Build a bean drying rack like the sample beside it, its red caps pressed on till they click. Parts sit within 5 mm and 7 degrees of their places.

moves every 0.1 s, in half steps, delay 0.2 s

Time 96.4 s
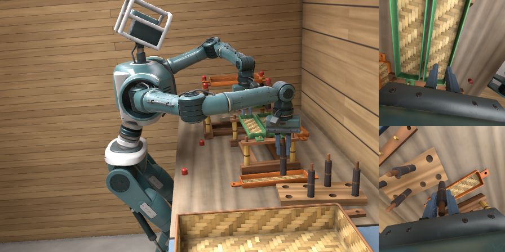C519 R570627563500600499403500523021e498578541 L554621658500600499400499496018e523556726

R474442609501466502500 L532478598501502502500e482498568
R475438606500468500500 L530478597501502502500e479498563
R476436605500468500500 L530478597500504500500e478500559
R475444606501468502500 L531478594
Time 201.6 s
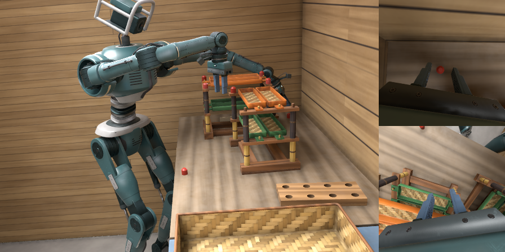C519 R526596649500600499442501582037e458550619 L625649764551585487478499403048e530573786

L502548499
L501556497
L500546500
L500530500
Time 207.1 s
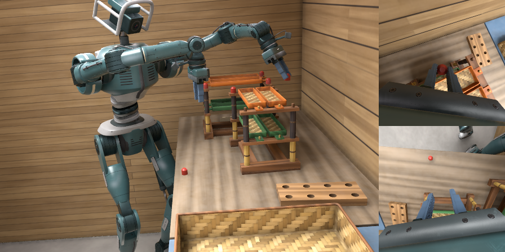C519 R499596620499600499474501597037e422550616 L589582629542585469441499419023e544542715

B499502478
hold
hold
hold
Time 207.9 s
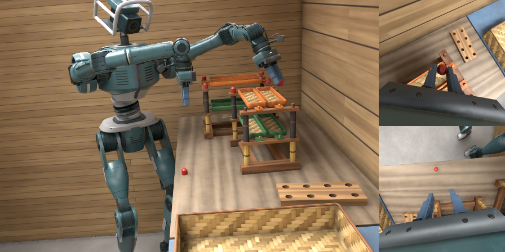C519 R490596614499600499484501599037e416550617 L581582614538585465433499425023e544542705

L540546451
L534538460
L522524474499502498500
L511510488
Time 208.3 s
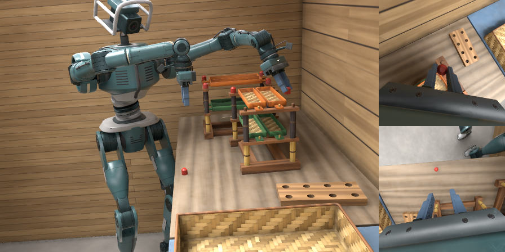C519 R490596614499600499484501599037e416550617 L588591605538586465433499425023e540549693

hold
hold
hold
L498512501
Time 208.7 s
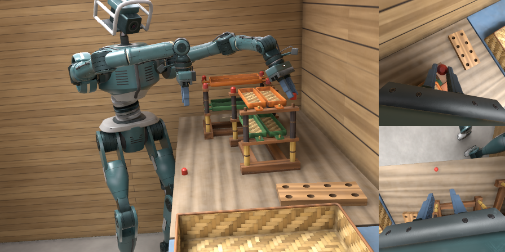C519 R490596614499600499484501599037e416550617 L591593603538585464433499426023e540550691

L498524501
L501524502
L502518499
L500518500
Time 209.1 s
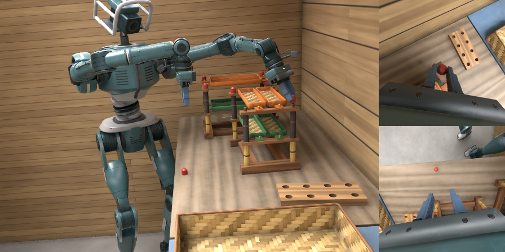C519 R490596614499600499484501599037e416550617 L590596603538585465433499426023e540551691

L500520500
L500514500
L500504500
hold
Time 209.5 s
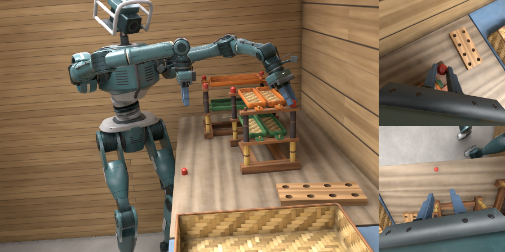C519 R490596614499600499484501599037e416550617 L591600603538585464433499426023e541553691

hold
L500508500
L500514500
L501520502e500500500
L501526502
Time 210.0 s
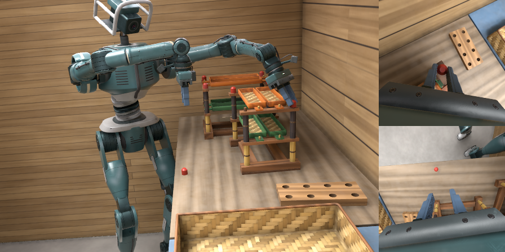C519 R490596614499600499484501599037e416550617 L591600603539585464433499426023e541554692

L500530500
L502532499
hold
L501528502
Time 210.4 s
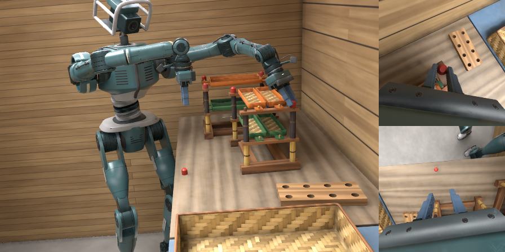C519 R490596615499600499484501599037e416550617 L591601602540584463433499426023e541553692

L501520502
L501512502
L500504500
L500498500
L500496500
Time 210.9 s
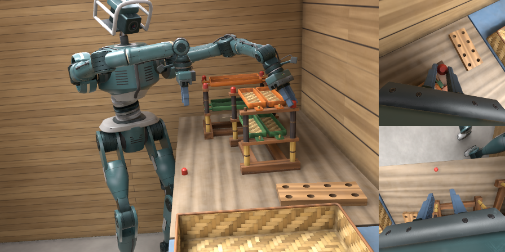C519 R490596614499600499484501599037e416550617 L591601603539585464433499426023e541553692

L500494500
L500494500
hold
hold
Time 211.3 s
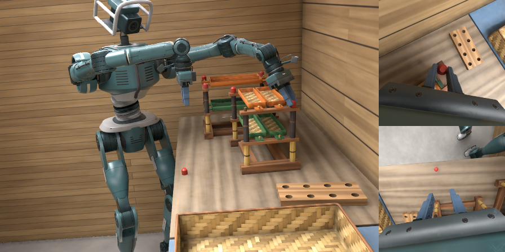C519 R490596614499600499484501599037e416550617 L591600603538585465433499426023e541553691

hold
L500494500
L500492500
hold
hold
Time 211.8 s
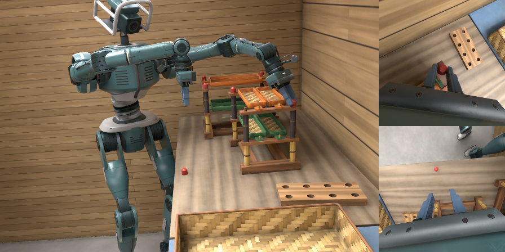C519 R490596614499600499484501599037e416550617 L591600603538585465433499426023e541553691

hold
L498502501
L500506500
L500508500
L500508500
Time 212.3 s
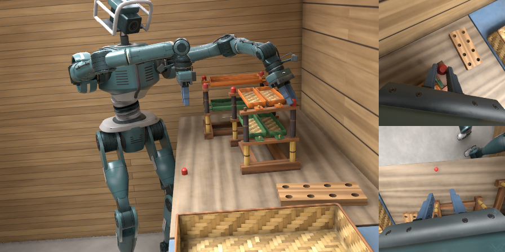C519 R490596614499600499484501599037e416550617 L591599603538585464433499426023e541553691

hold
hold
hold
hold
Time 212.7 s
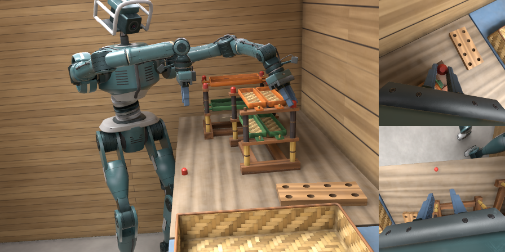C519 R490596614499600499484501599037e416550617 L591601603538585464433499426023e541553691

L500500500500500500515
hold
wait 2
R498498501 L500498500
R492486505 L500482500
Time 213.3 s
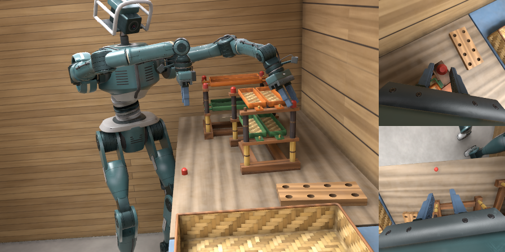C519 R490596614499600499484501599037e416550617 L591601603538585464433499426038e541553691

R482468509 L497462499500500500510
R469448518 L486460500500502500500
R460432523 L467468500504506502500
R457428522 L432482501506512506500e502474518
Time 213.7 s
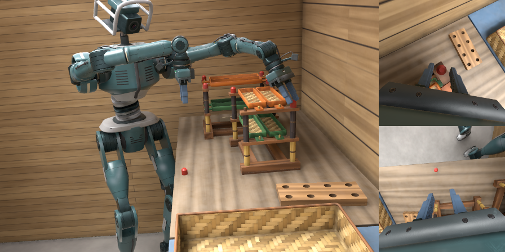C519 R487591616499600499484501599037e412546616 L590595602538585464433499426045e540551691

R461434520 L396496500508518509500e504472521
R470452517e476466503 L378502502511520510500e502476518
R483470511e482466509 L371502501514522510500e497480507
R492486503e490478506 L371502501514522510500e493482500
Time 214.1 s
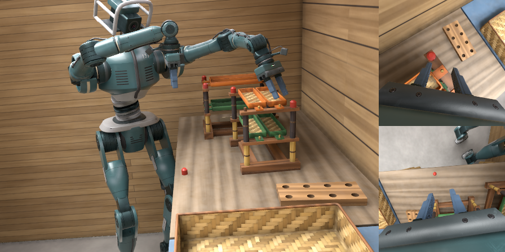C519 R478576621500600499484501599037e405538615 L572592603530589465425499434048e541545695

R498496501 L371504501514522510500e489488490
R500500500 L376524503514522510500e489494486
L383550503514522510500e489504479
L396570504514522508500
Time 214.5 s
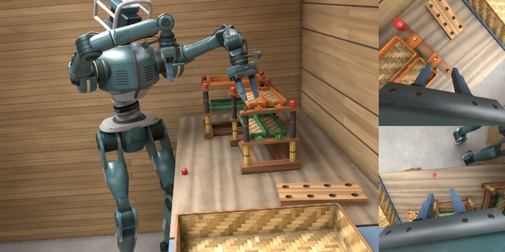C519 R477574621499600499484501599037e404535616 L544593603519593470415500447048e539542694

L405584503514522508500
L413592501514522508500
L416596501514524508500e482534457
L415596504515524505500e476534454
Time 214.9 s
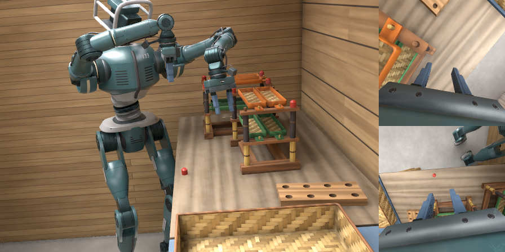C519 R477573621499600499484501599037e404535616 L521609604509597478407500462048e536548687

L415594504515522505500e471542450
L414592502515522505500e464548447
L416588501514522503500e457546447
L422584504514520503500e456546452
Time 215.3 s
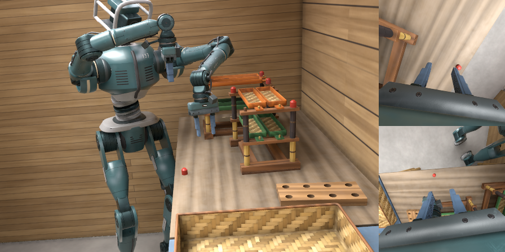C519 R477573621499600499484501599037e404535616 L505628605503599487403500477048e532554678

L431574503513518501500
L449554502508514502500
L468534501506508501500
L485516502
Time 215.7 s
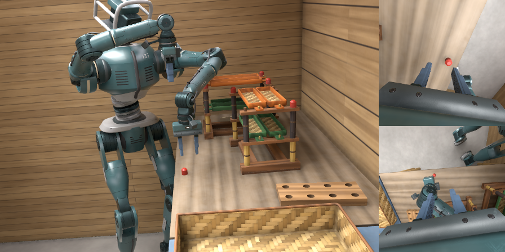C519 R477573621499600499484501599037e404535616 L486648606499600499400499494048e520566666

hold
hold
hold
L502516499
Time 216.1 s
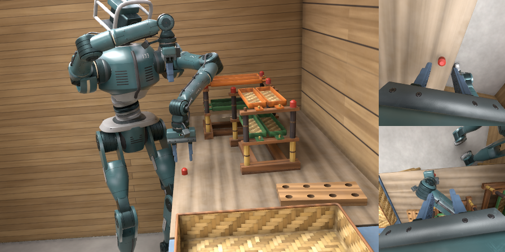C519 R477573621499600499484501599037e404535616 L483651606499600500400499496048e519568665

L500534500
L499550503500502500500
L501552502
L500544500e491520496
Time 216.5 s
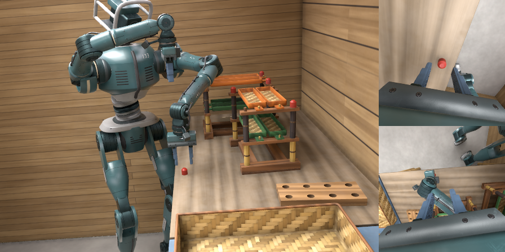C519 R477573621499600499484501599037e404535616 L483656606499600500400499496048e518570665

L500528500
L500512500
hold
hold
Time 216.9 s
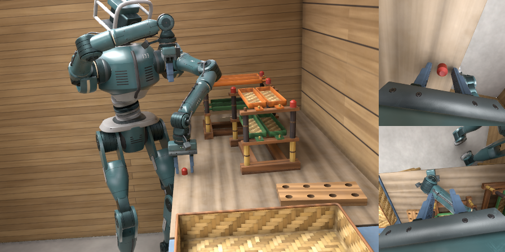C519 R477573621499600499484501599037e404535616 L483664606499600500400499496048e516575664

L500500500500500500460
L500500500500500500460
L500500500500500500460
L500500500500500500461
hold
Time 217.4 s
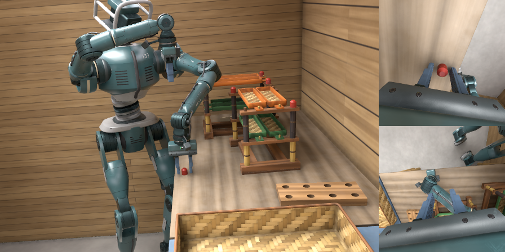C519 R477573621499600499484501599037e404535616 L483664606499600500400499497030e516575664

hold
L500496500
L500478500
L504456502500498500500
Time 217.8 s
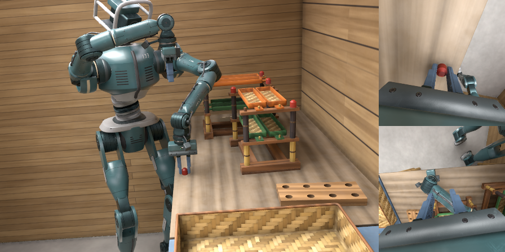C519 R477573621499600499484501599037e404535616 L483664606499600500400499497023e516575664

L522428517500492500500
L544410532500484500500e550432537
L560406542500478500500
L569410549503476501500
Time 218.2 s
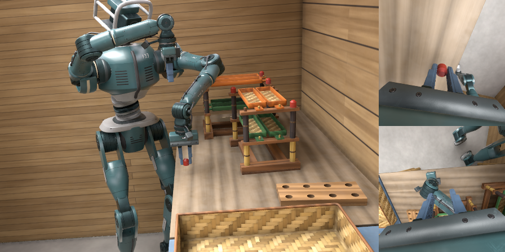C519 R477574621499600499484501599037e404535616 L488649609499600499400499490023e524565669

L573412551503474501500
L574414553500474500500
L574414553500474500500e545454578
L574414553502474499500e537458576
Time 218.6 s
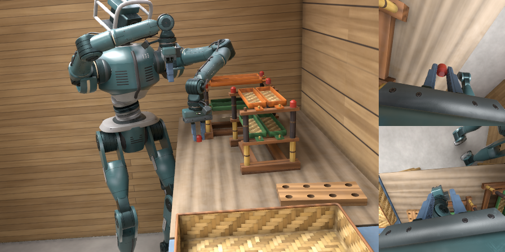C519 R477573621499600499484501599037e404535616 L504630620499600499404499472023e537554685

L574414553502474499500e530462578
L574414553501474502500
L575414552501474502500
L576418553502474499500
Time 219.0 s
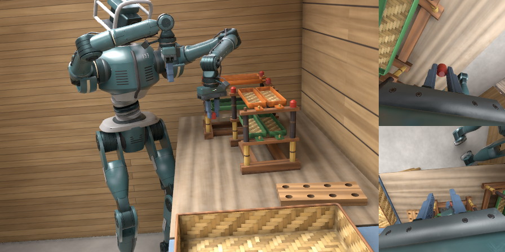C519 R477574621499600499484501599037e404535616 L518613631499600499410499456023e542547698

L580428556502472499500
L586440561502472499500e512494571
L594460566502474499500e512504571
L599478570500476500500e512516568
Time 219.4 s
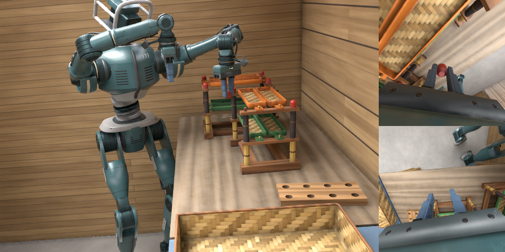C519 R477573621499600499484501599037e404535616 L535596643499600499421499438023e547544715

L602492571500476500500e510524565
L602498571502476499500e506524558
L602500571502476499500
L600502569502476499500
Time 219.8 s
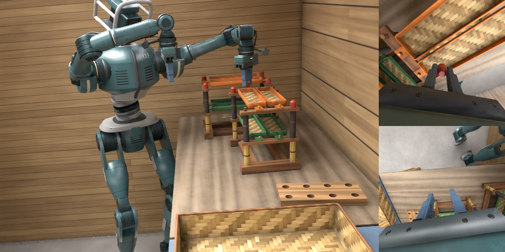C519 R477574621499600499484501599037e404535616 L560591660499600499436499423023e550548734

L594506566502476499500
L582510559499480498500
L560510542499486498500
L538506526502490499500
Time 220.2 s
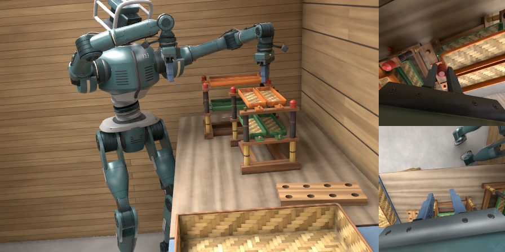C519 R477573621499600499484501599037e404535616 L580593675499600499451498413023e550553742

L518502510
hold
hold
hold
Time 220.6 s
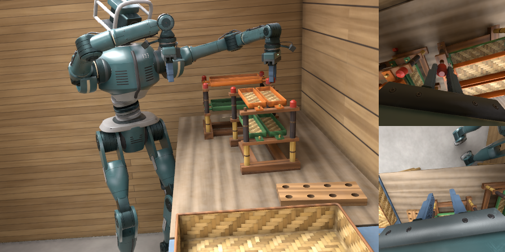C519 R477573621499600499484501599037e404535616 L586594678499600500455499411023e550554742

L501514497499500498500
L501526497
L502524499
L502516499
L500518500e499498503
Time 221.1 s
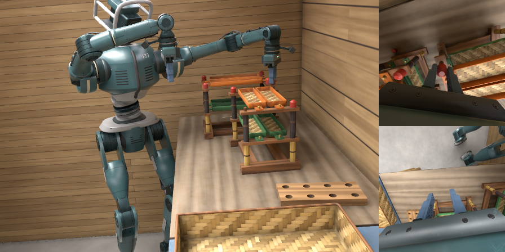C519 R477573621499600499484501599037e404535616 L586597678500600499455499411023e551556743

L500522500
L500514500
hold
hold
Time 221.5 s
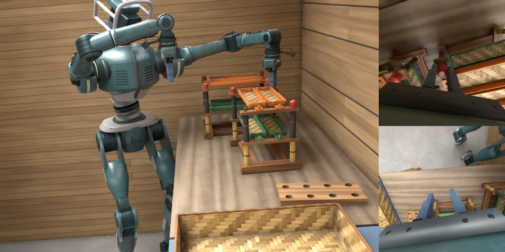C519 R477573621499600499484501599037e404535616 L586601678500600499455499411023e551556743

L500508500
L500514500
L501520502
L501526502
L501528502
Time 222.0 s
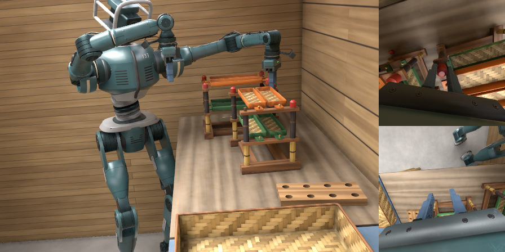C519 R476573621499600499484501599037e404535616 L586601677501600498454499411023e551556743

L502530503
hold
L502520503
L501512502
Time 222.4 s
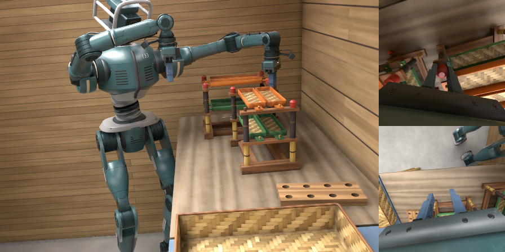C519 R476573621499600499484501599037e404535616 L586603677501600498455499411023e551557744

L501502502
L501494502
L500486500
L498484501
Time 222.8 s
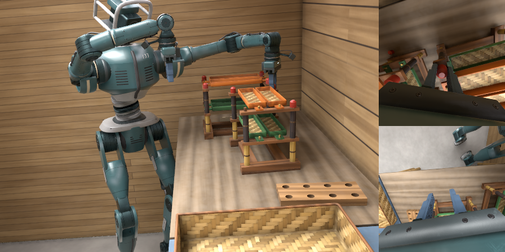C519 R477574621499600499484501599037e404535616 L586603678500600499455499411023e551557744

L498488501
hold
hold
hold
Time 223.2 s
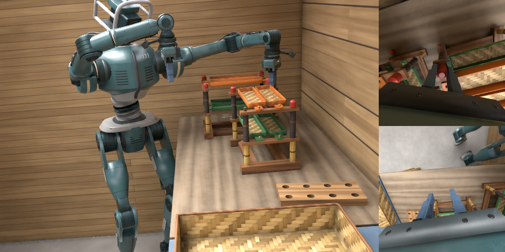C519 R477573621499600499484501599037e404535616 L586600678501600499455500411023e551556743

L500502500
L499508498
L499510498500500500500
L498508501
